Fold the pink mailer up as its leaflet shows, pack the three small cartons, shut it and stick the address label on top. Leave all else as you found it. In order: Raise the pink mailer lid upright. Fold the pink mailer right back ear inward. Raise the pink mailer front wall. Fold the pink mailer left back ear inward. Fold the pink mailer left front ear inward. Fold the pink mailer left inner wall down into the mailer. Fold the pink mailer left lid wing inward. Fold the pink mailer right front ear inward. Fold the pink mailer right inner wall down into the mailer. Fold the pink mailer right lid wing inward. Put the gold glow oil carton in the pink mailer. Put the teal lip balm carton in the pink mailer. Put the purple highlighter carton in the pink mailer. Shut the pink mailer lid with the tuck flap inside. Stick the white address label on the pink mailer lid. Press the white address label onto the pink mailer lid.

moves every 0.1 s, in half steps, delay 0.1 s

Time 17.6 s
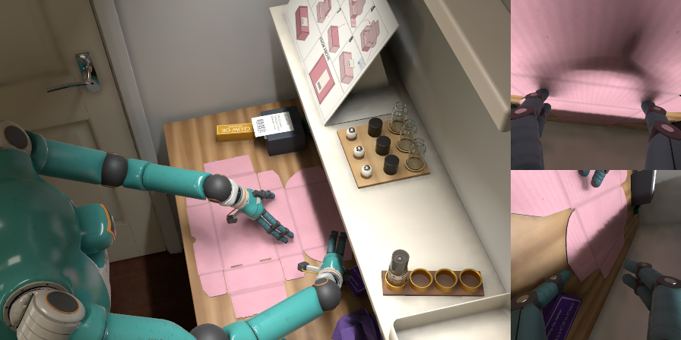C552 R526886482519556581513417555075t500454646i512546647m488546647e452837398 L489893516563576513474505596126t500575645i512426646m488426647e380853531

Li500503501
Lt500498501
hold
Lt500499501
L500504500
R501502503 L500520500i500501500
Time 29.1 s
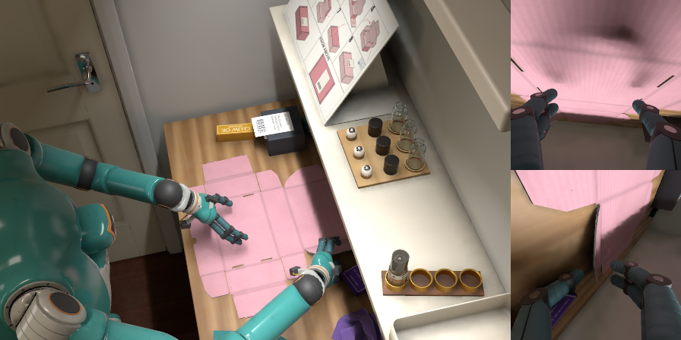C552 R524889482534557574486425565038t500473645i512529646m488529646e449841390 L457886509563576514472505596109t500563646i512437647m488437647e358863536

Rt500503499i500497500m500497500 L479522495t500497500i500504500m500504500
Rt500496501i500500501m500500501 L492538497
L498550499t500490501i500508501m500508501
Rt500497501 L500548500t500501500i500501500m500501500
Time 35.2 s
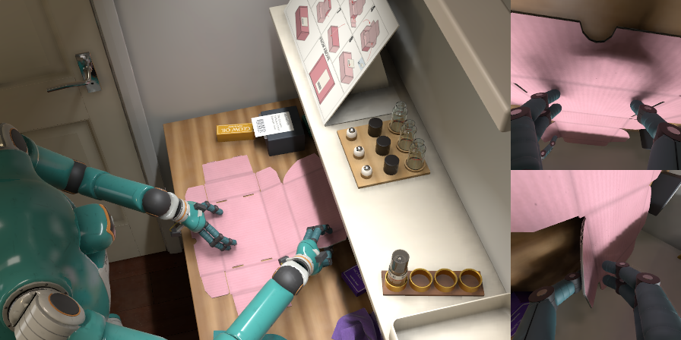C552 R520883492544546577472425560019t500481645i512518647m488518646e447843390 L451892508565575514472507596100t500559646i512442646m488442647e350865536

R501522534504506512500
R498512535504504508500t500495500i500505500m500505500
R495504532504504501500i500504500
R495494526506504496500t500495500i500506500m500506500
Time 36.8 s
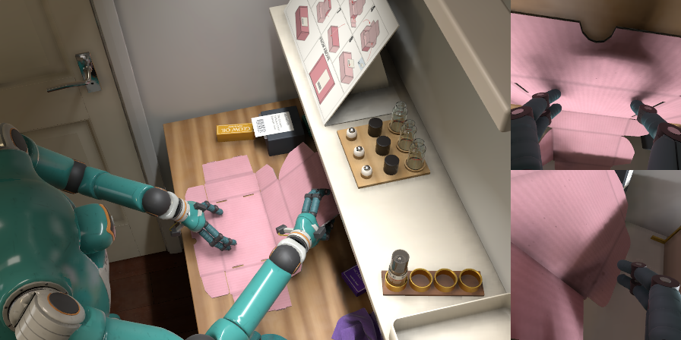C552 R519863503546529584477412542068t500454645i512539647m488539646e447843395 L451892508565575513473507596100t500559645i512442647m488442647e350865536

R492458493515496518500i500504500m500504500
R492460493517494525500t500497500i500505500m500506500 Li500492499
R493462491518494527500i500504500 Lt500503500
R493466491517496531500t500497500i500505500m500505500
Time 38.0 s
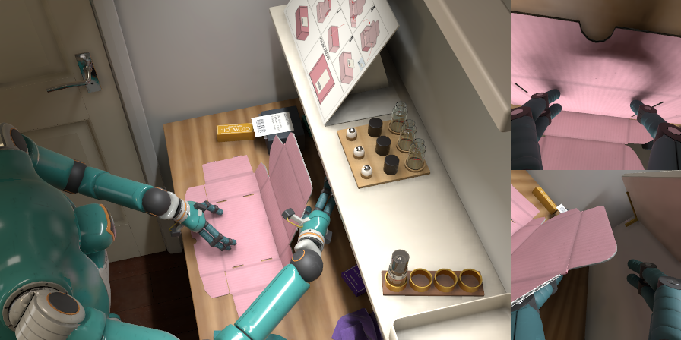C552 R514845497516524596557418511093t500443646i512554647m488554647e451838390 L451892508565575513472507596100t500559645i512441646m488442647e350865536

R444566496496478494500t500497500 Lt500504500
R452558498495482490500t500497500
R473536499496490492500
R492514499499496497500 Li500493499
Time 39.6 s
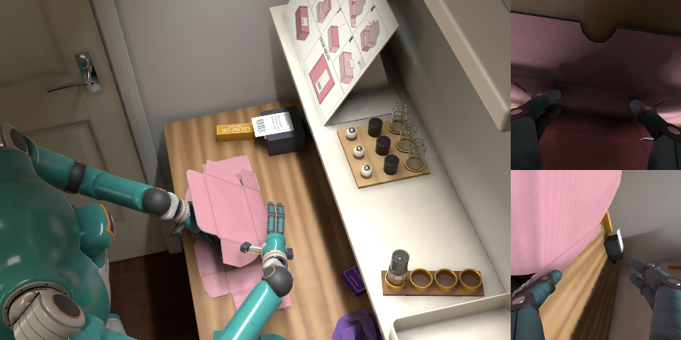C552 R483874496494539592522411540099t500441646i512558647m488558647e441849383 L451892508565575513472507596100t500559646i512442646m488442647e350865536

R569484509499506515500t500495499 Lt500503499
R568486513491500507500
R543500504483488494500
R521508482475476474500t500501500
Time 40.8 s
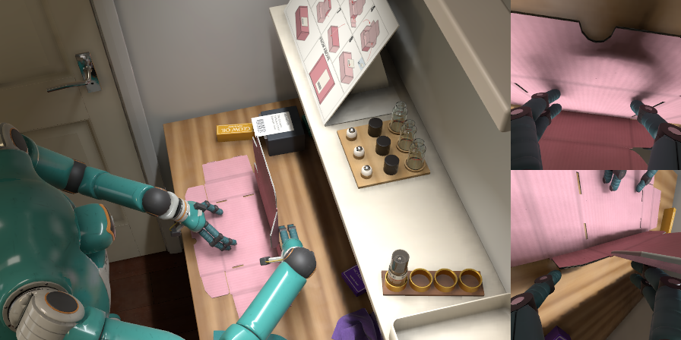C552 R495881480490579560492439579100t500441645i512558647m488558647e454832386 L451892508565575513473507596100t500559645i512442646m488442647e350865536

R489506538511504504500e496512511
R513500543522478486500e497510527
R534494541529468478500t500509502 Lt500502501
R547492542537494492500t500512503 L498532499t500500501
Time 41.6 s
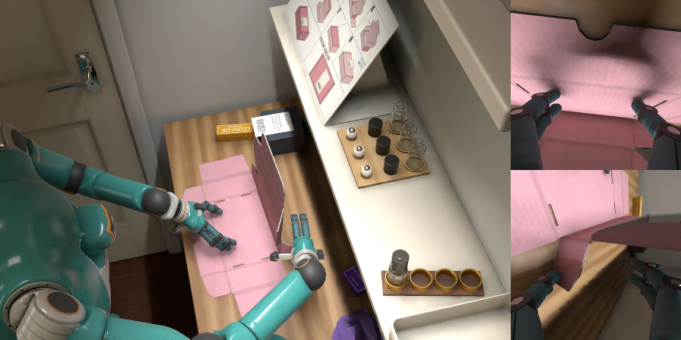C552 R502880491493557582505418557100t500441646i512558646m488558647e451838394 L451892508564575514472507596102t500561646i512441647m488442647e350866536

R521504526528534541500 Lt500499500
R498506535516522527500t500502500 Li500495500
R482504540509510511500t500500499
R485502525t500498499 Lt500498500
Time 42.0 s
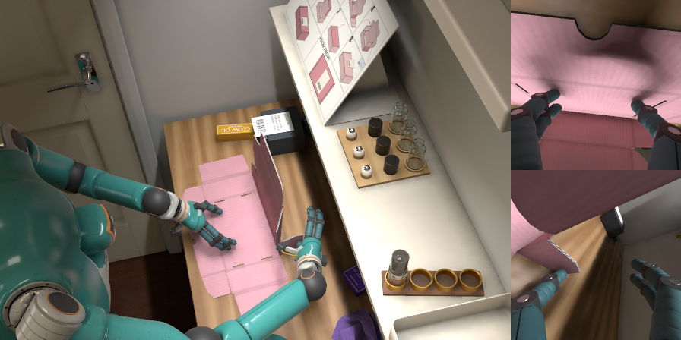C552 R506880497500540592539416537092t500448647i512558647m488558647e447843400 L451892508564575514472507596102t500560645i512441647m488442647e350866536

Rt500497499
Rt500496499 Li500496500
R502504501t500495499 Lt500497501
L499532497
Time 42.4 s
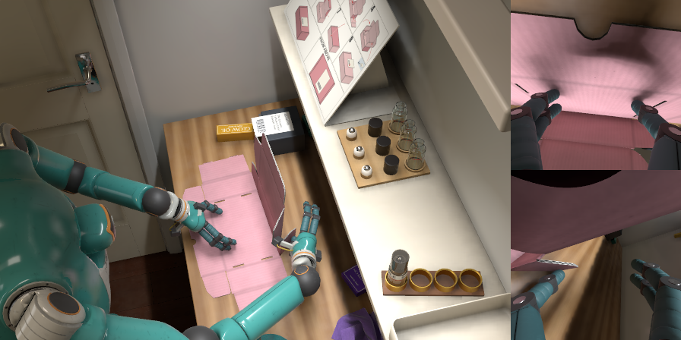C552 R504880500501538592541415535096t500445646i512558647m488558647e446844400 L451893508565575513472507596102t500560645i512441646m488442647e350866536

Rt500496500 Li500497500
R504506501t500497500
Rt500497500 Lt500496501
Rt500499500
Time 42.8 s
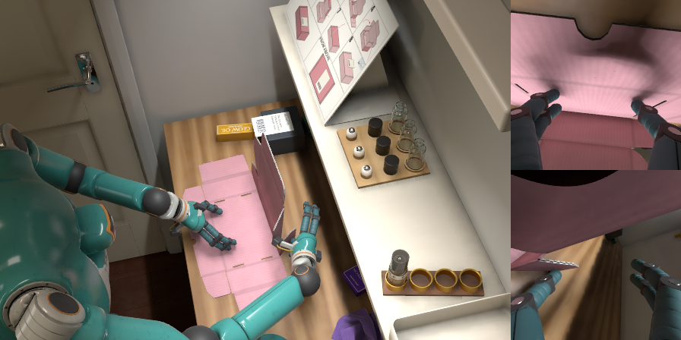C552 R504880500500538592541415535100t500441645i512558647m488558647e446844401 L451893508564575514472507596102t500560645i512441646m488442647e350866536

Rt500501500 Li500498501
Rt500501500
Rt500502500i500499500m500499500
R517504481501506504500t500503500m500498500 Lt500495501i500499501
R538506456503510510500t500507501i500496501m500495501
R546504433504514512500t500510501i500493501m500492501
R539496424504514512500t500498500i500501500m500500499 Lt500495501
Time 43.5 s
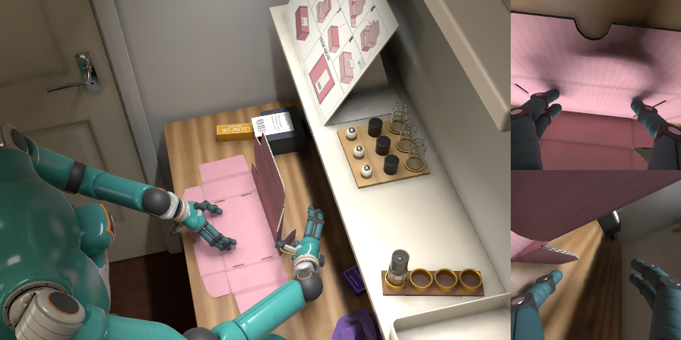C552 R507880496503537593544416532096t500444646i512557647m488556647e447844399 L451893508564575514472507596101t500560645i512441646m488442647e350866536

R529486415502510507500t500497499i500501499m500501499e498500432 Lt500494501i500500501
R521474410499504496500e498496419
R507462418496500488500t500501500i500499500m500499500
R491454433494500487500t500501500i500499500m500499500 Li500501501
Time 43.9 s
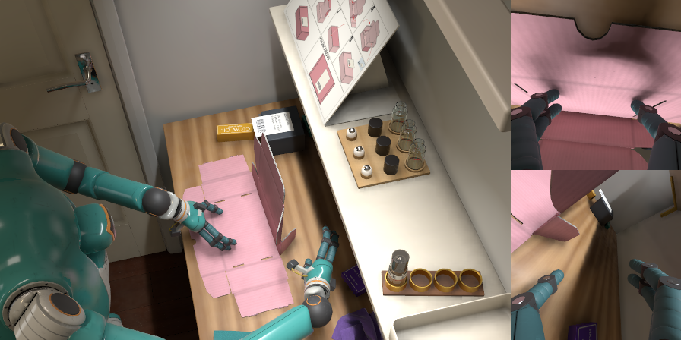C552 R514877478508536593549417528093t500444645i512556647m488554646e446844386 L451893508564575514472507596101t500560645i512440646m488442647e350865536

R465444448494500487500i500498500
R435438456496500488500 Lt500493501
R411452465496498488500t500501500i500499500m500498500 L499518497
R399476474496498488500t500505500i500497500m500495500 L499492497i500502501
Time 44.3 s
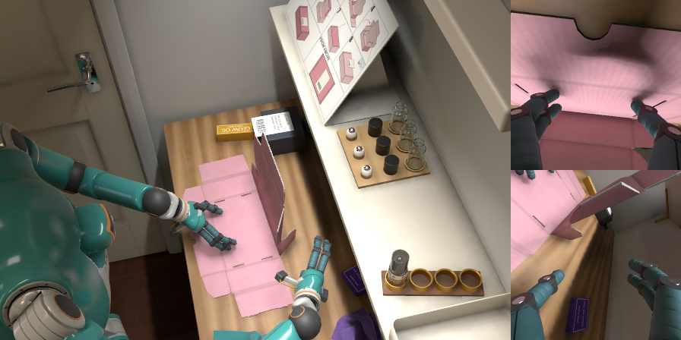C552 R507865465513539591541414531091t500445646i512554647m488554646e442842365 L451893508564575514472507596101t500560645i512441646m488442647e350865536

R393502486496498486500t500501500i500499500m500498500 L505474498500500513500t500496501i500503501m500502500
R384516494496498486500t500505500i500496500m500496500e448500436 L514464503497498522500t500494501i500508501m500507501
R381528501496498486500t500499500i500499500m500499500 L523474508493498532500t500487500i500513501m500513501
R381536508496498488500t500499500m500501500 L533490516494498536500t500502499i500501499m500502500
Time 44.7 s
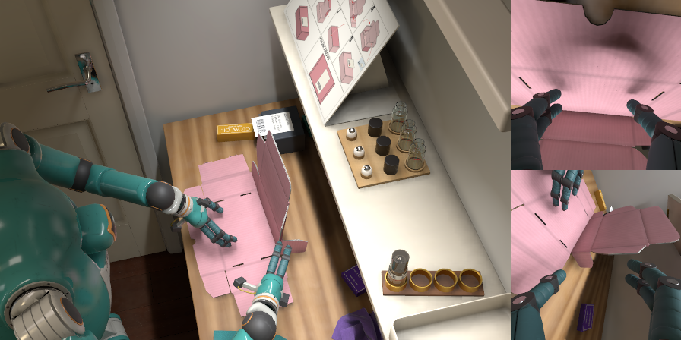C552 R484863461517541590532412534086t500448646i512552647m488550646e432842347 L452888508557581513471505595092t500554646i512444647m488444647e357864536

R384536517496498488500t500499500i500499500m500501500 L548498525491496537500t500504499i500499499m500500499
R386534524496498488500 L562500536491496537500t500498500i500503500m500504500e593452483
R386532535496498488500t500502500m500498500 L565500539491496537500t500503500i500500499m500500499
R387532546494500487500t500501500i500499500m500499500 L559502537492496535500t500495500i500505500m500505500
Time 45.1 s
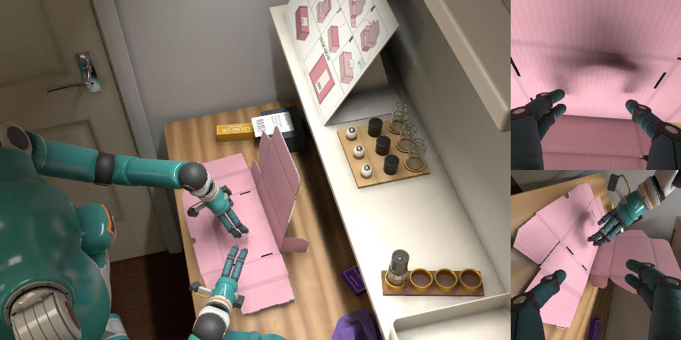C552 R459870464520542589523410537085t500448646i512551647m488550646e418849343 L462886514534594509468503595085t500551646i512448647m488449647e376855535

R396532557494500485500t500502500i500499500m500498500e400582563 L543510530492496529500t500501499i500500499m500499499
R411528567494500485500t500506500i500496500m500496500 L520522515493498519500m500499500
R430526575495510490500t500501500i500499500m500498500e409562591 L504536506497498509500i500499500
R447524585498528495500t500505500i500496500m500495500e381558620 L499544502t500501500
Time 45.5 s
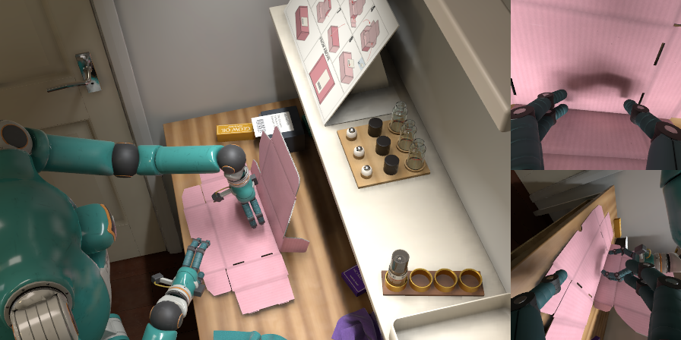C552 R438876475524543587514410541081t500451646i512549647m488548646e398866356 L470888519513599503466501594082t500550646i512451646m488451646e391844532

R463524582498534499500t500499500i500499500m500501500e372542625 L498540499
R480528563500526500500i500500499e402520600 L497528501
R495528539500516500500i500501500e444506559
R501518515
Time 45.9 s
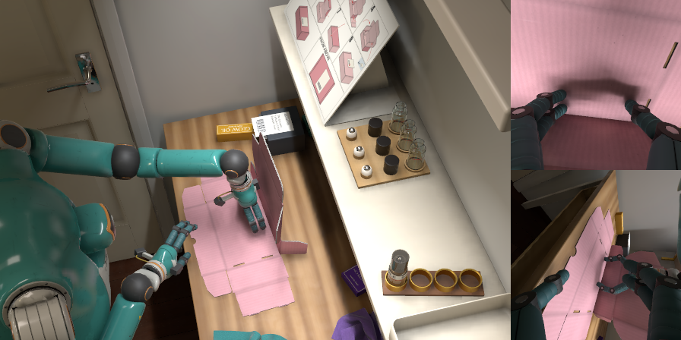C552 R429880491542543580520410538078t500452646i512547647m488547646e375874379 L471893519513599502465502594083t500551645i512450646m488450647e390845530

R502504505t500499500
hold
L497518501504500501500i500499502
hold
hold
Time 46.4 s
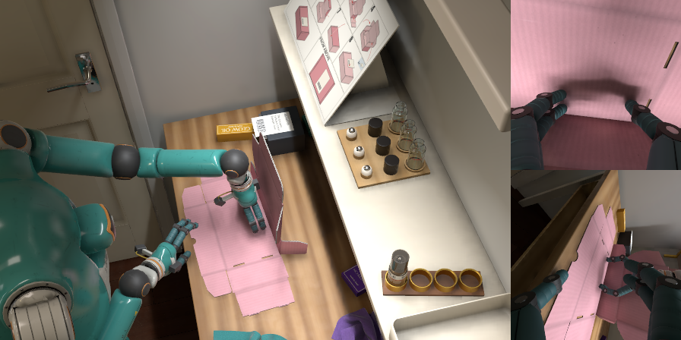C552 R429883493544543579521410538080t500451646i512548647m488548646e372875382 L471893519512599502465502594084t500551645i512450646m488450647e390845530

R503498499
R503496499
hold
hold
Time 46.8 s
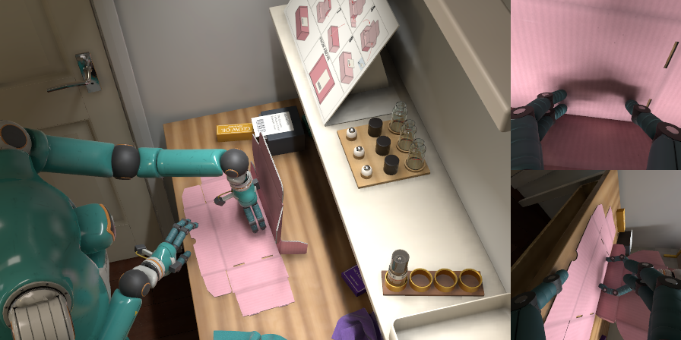C552 R429882493544543579521410538080t500451646i512548647m488548646e372875382 L471893519512599502466503594084t500551645i512451646m488450647e390845530

R506500508 L497492501i500498502
R510500514 L497470503
R507498511500498500500 L503460510
R501500503 L506470515502498501500i500501499
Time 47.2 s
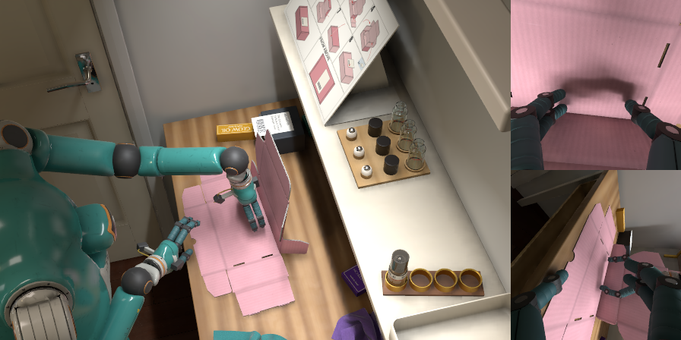C552 R431882495544543579521410538080t500451646i512548647m488548646e373875383 L471889519512599503465502594084t500551645i512449648m488450647e391845531

L503500510
L501524503
L500540500
L498544499
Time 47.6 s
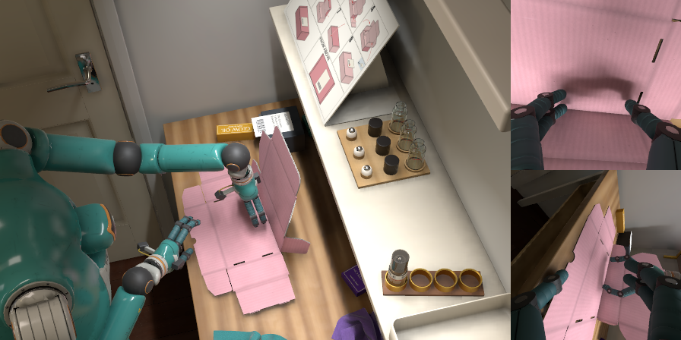C552 R431882495543543579521410538080t500451646i512548647m488548646e374875383 L471890521511599503464501593084t500551645i512450647m488450647e392843532

L498532499
hold
hold
hold
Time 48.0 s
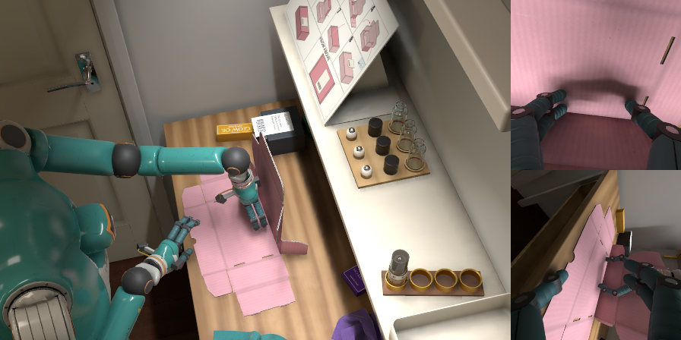C552 R430882495543543579521410538080t500451646i512548647m488548646e374875383 L471893521512599502465502594083t500551645i512450646m488450647e391844531

hold
R502506501
R502510501
R502512501
R502512501
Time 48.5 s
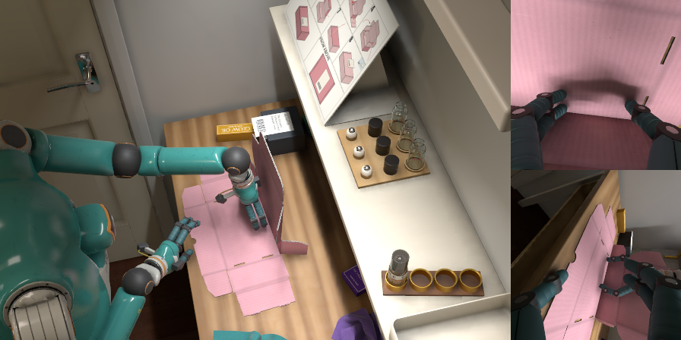C552 R431883495543543579521410538080t500451646i512548647m488548646e374875383 L471893521512599502465502594083t500551645i512450646m488450647e391844531

R500512500
R502500501 L502502501500500500500i500499502
Rt500497500
R501496503t500496500
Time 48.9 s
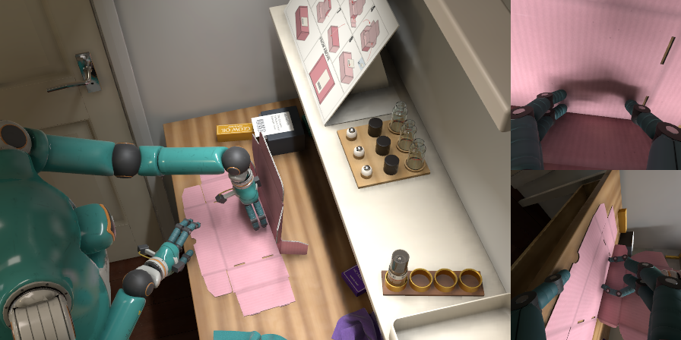C552 R430885495543544579521410538077t500454646i512548647m488548646e374875383 L471893521512599501465503594083t500551645i512451646m488450647e391844531

Rt500497500 L500502500
Li500499500
hold
L500506500
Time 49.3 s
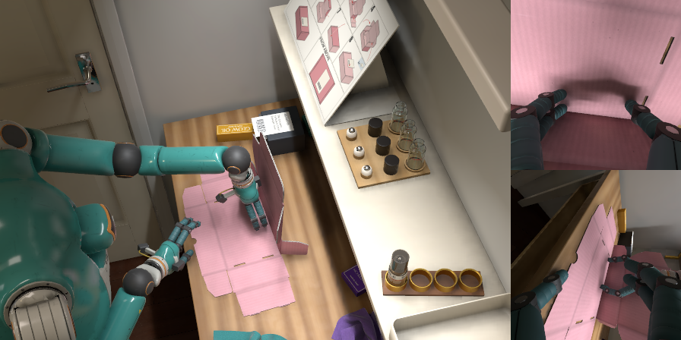C552 R431884495543543579521410538080t500451646i512548647m488548646e374875383 L472893521512599501465503594084t500551645i512450648m488450647e391844531

L497514501502500501500
R500502500498502499500 L496524501504500501500
R502504501 L493534502i500499500
R508504503 L491542501505498504500i500500501
R523506506 Li500500501
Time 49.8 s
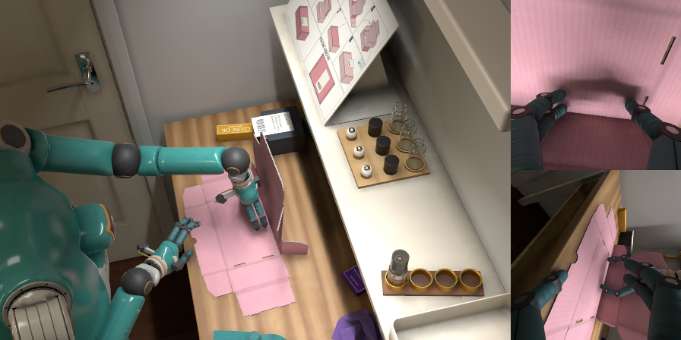C552 R430884495544544579521410538080t500450646i512548647m488548646e373875384 L472893521513599502465503594084t500551645i512449646m488450647e391844531

R535504510 L490542503
R530502510
R529498508t500497500 Li500500502
R529492508
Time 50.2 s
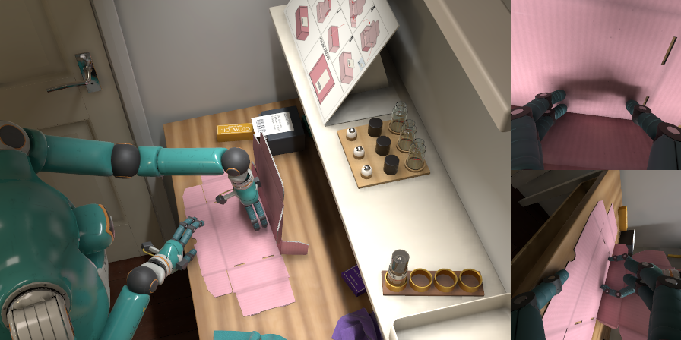C552 R433884496543545579523411539080t500451645i512548647m488548646e377875385 L472893521513599502465502594085t500552645i512450645m488450647e391844531

R531484509 Li500500503
R530478506
R528474505t500504501 Lt500498501
R528470505t500508501 Li500501503
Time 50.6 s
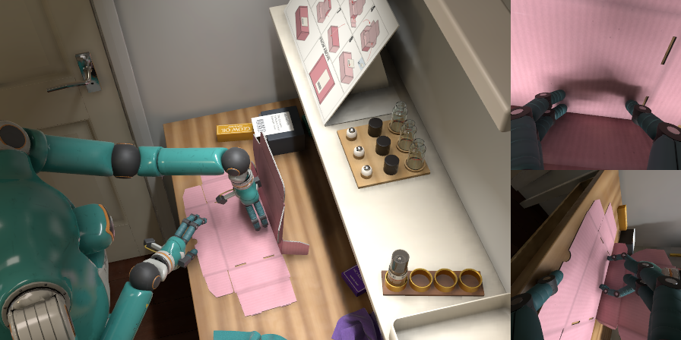C552 R435882497542546578525411539088t500443644i512548647m488548646e379875387 L472893521514599502464503593084t500551645i512449645m488450647e391844531

R530470506t500511502 L489542502
R533470507t500514502 Lt500499501
R539470509t500517502 Li500502503
R542470512t500520502 Li500503503
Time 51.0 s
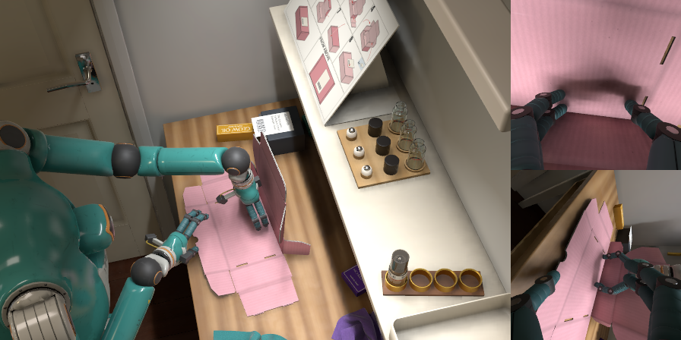C552 R437877497542547578525412539092t500439644i512548647m488548646e381876388 L472893521514599502463503593084t500551645i512448646m488450647e391844531

R543474517t500522501 Lt500499501
R545478518t500522501 Lt500498501i500506503
R539482516t500518500 Lt500496500i500503501m500502500
R507480509 Lt500492500i500506500m500505500
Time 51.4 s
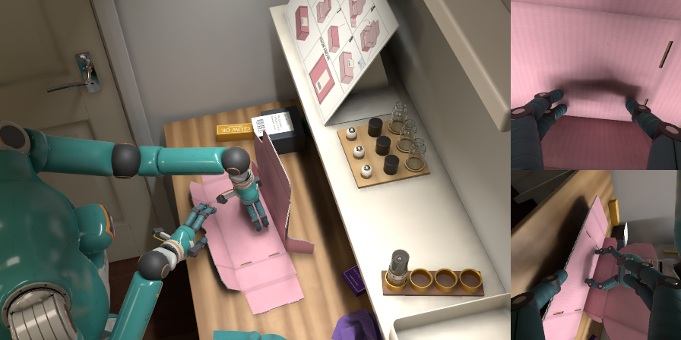C552 R443872498543546578524411540078t500453645i512548647m488548646e388875391 L473893521514599502464503593087t500552646i512446647m488450647e391844531

R470478494t500506500 Lt500488500i500509500m500508500
R447494475t500502500 Lt500489500m500506500
R442522465t500491500 Lt500492501i500510502m500502500
R453540477t500488500 Lt500495501i500509502m500498500
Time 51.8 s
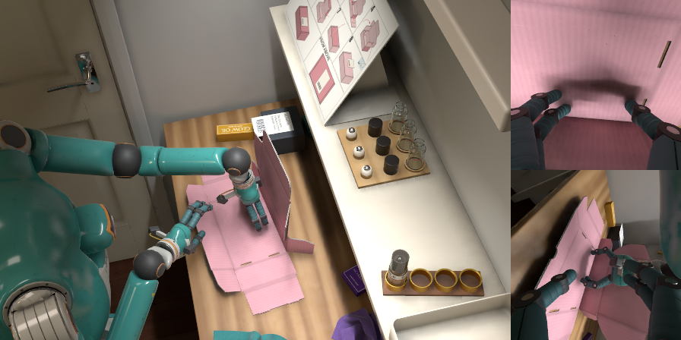C552 R438869496544544578522410539068t500463645i512548647m488548646e384875389 L472893521513599503464502593083t500550645i512444645m488457647e391844531

R465548503 Lt500496501i500508502m500496500
R470550543t500495500 Lt500497500i500507502
R472544564 Lm500497500
R482526547 Lt500498500i500506502
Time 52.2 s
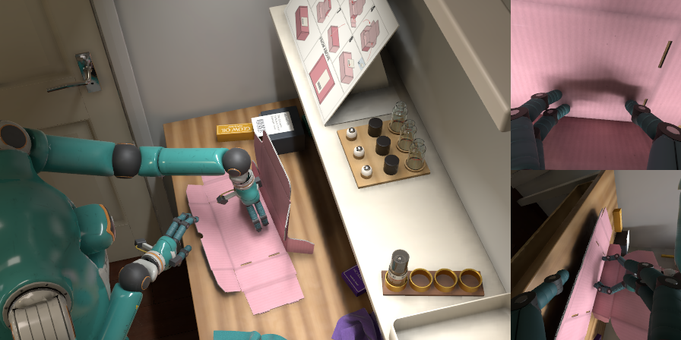C552 R429879496544544578521410538079t500452646i512548647m488548646e374875386 L473893521513599503464502593085t500551645i512445644m488454647e391844531

R496508518 Lt500498501i500505502m500498500
hold
hold
R534506488500496500500 Lt500498501m500499500
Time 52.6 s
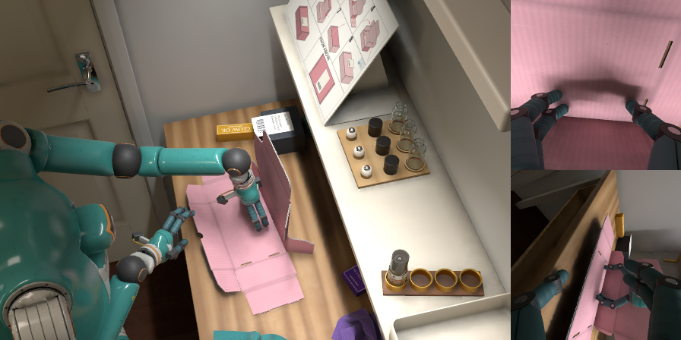C552 R427882502544544578521410538080t500451646i512548647m488548646e371875391 L473893521513599503464502593086t500552645i512445644m488452647e391844531

R564508473
R577504467499496502500 Lm500499500
R570496469499494502500
R564478469
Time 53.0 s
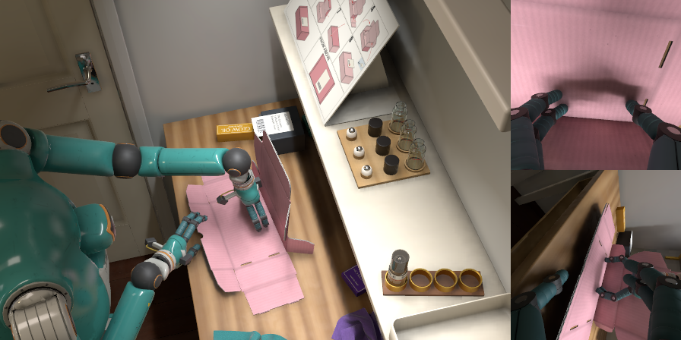C552 R437883498542544580520410539080t500451646i512548647m488548646e382875385 L473893521513599503464502593086t500552645i512445644m488451647e391844531

R562462468500496500500
R564458475
R570464482
R575478496
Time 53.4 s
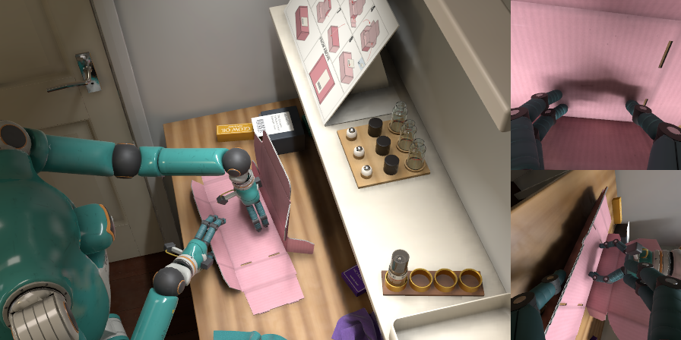C552 R449876492539544581520410539083t500448645i512548647m488548646e398873379 L473893521513599503464502593087t500552645i512445644m488451647e391844531

R578496508t500505500
R570514511t500506500
R553522512m500499500
R512510502i500499500
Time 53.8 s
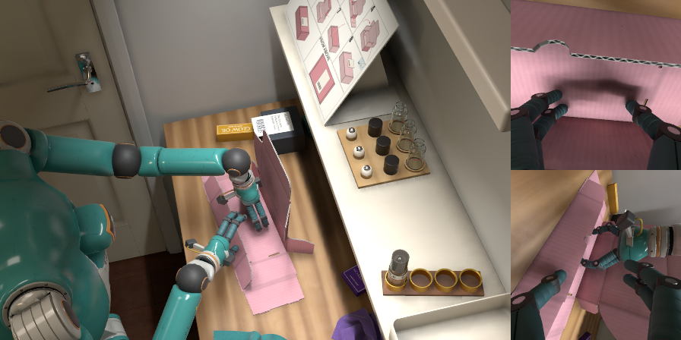C552 R463874492539544581520410539081t500450645i512548647m488548646e410870380 L473893521514599503464502593086t500552645i512445644m488451647e391844531

R477494492t500503500i500496500m500497500
R465496490t500503500m500496500
R465502492t500509500i500491500m500490500
R470506494499500502500t500519498i500483499m500482499
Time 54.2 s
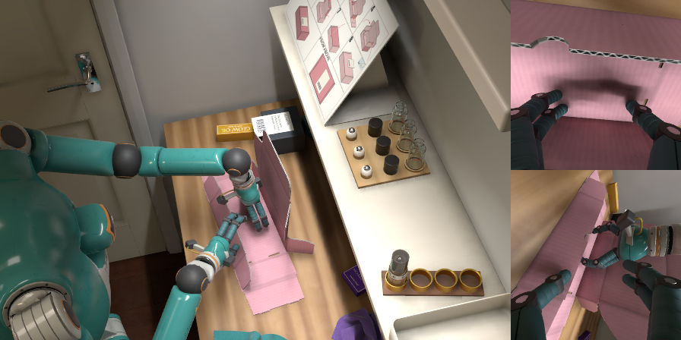C552 R461874491539544581519410539072t500456645i512546647m488546646e408870379 L473893521513599503464502593087t500552645i512445644m488451647e391844531

R474504495498502506500
R479498495493502519500t500496501i500501500m500501500
R482490498489504532500t500491502i500504501m500505501
R484486499486504540500t500489502m500505501
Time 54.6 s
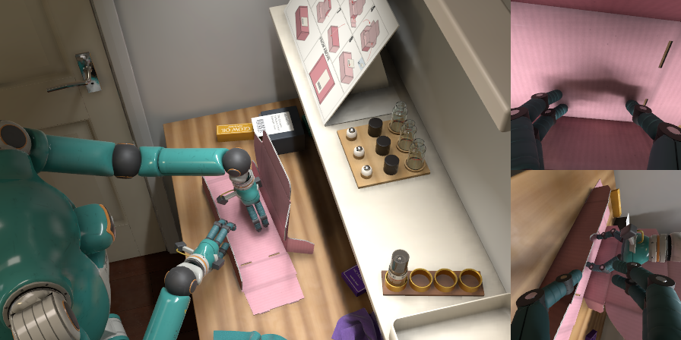C552 R455874489537548579525413541044t500470644i512532646m488531646e404871379 L473893521513599503464502593087t500552645i512445644m488451647e391844531

R484486499486506540500t500499500i500499500m500499500
R488492498486508540500t500507499i500496499m500496499
R491502501487512538500t500514498i500491499m500491499
R494508504490520535500t500502500i500497500m500497500
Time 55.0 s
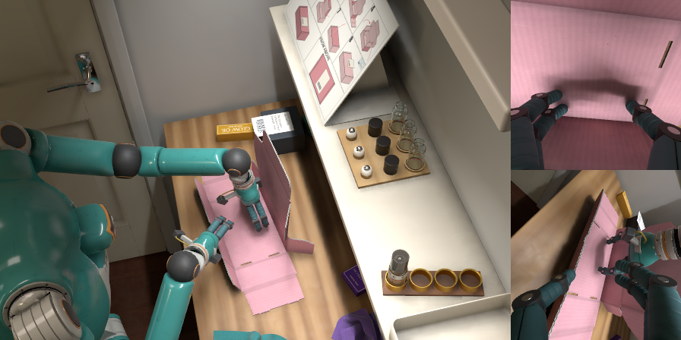C552 R451871488524564573550428547054t500463645i512535647m488534646e409871387 L473893521513599503464502593087t500552645i512445644m488451647e391844531

R494510506491526533500t500503500i500497500m500497500
R493512508491526533500t500509498i500492499m500492499
R494512513491526533500t500504500i500496500m500496500
R493514514489528532500t500502501i500496501m500497501
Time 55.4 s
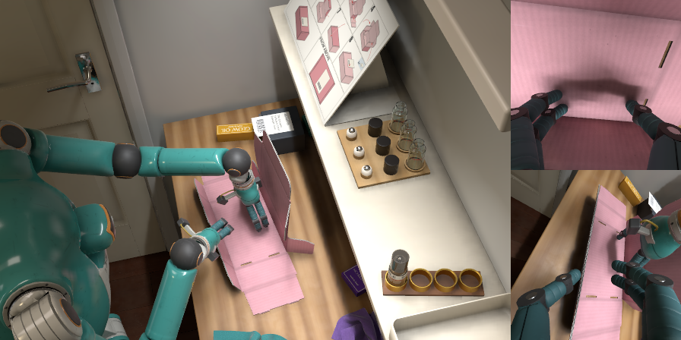C552 R448873489517575564574447542039t500472645i512529646m488528646e409871396 L473893521513599503464502593087t500552645i512445644m488451647e391844531

R494512517490526528500t500502500i500498500m500498500
R496508511494516517500t500500501i500499501m500499501
hold
R502502501499500502500
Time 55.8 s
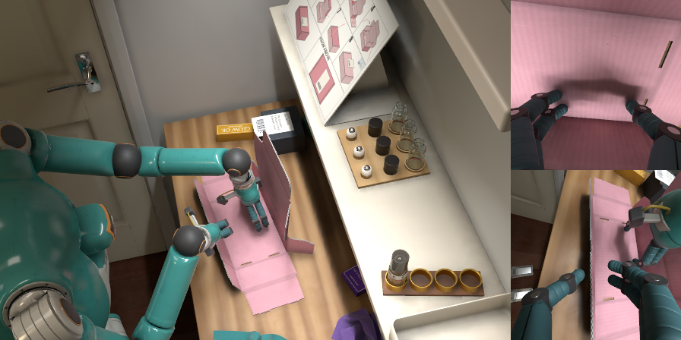C552 R447876491512581557589465531032t500475645i512525646m488525646e407870405 L473893521513599503464502593087t500552645i512445644m488451647e391844531

hold
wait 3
R503502503
hold
hold
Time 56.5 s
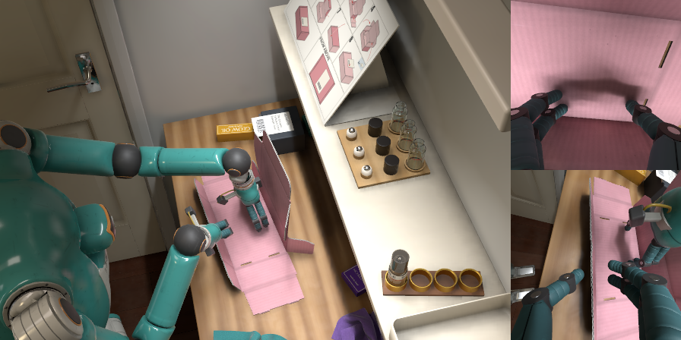C552 R447876491512582557589466531034t500474646i512525647m488525647e407870406 L473893521513599503464502593087t500552645i512445644m488451647e391844531

R501502503
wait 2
R502514507t500503499i500497499m500497499
R504524514t500507498i500494498m500494498
R502528518501502498500t500502499i500497499m500498499
R502526518t500508498i500493499m500494499
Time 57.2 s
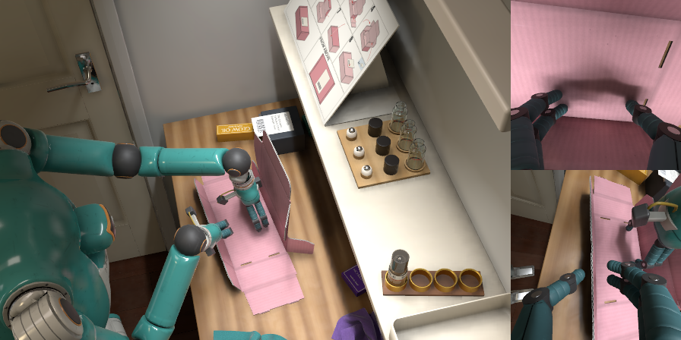C552 R447878493512582557589466531028t500477645i512523646m488522646e407870406 L473893521513599503464502593087t500552645i512445644m488451647e391844531

R503528516t500501501i500498501m500499501
R503528516t500502501i500497501m500497501
R503528516t500502502i500497501m500497501
R503526516t500503501i500495500m500496500
